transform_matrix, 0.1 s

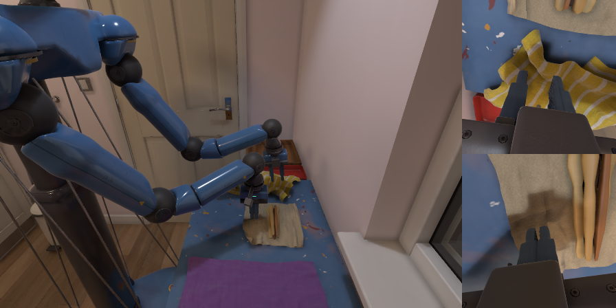R 511 67 867, 1 0 -100, 100 -3 1, 4. L 613 235 917, 13 0 -99, -99 3 -13, 30. Base. Camera 494 -612 1504, -7 87 -48, 100 6 -5
right matrix: 0.035 0.999 0.008 0.511 0.999 -0.035 0.003 0.067 0.003 0.008 -1.000 0.867; gripper: 0.004
left matrix: -0.032 -0.991 0.133 0.613 -1.000 0.031 -0.004 0.235 0.000 -0.134 -0.991 0.917; gripper: 0.030
base: 0.000 0.000 0.000

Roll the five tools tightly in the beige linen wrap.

right matrix: 0.031 1.000 0.005 0.495 1.000 -0.031 0.002 0.066 0.002 0.005 -1.000 0.860
left matrix: -0.031 -0.991 0.133 0.613 -1.000 0.031 -0.004 0.235 0.000 -0.134 -0.991 0.917
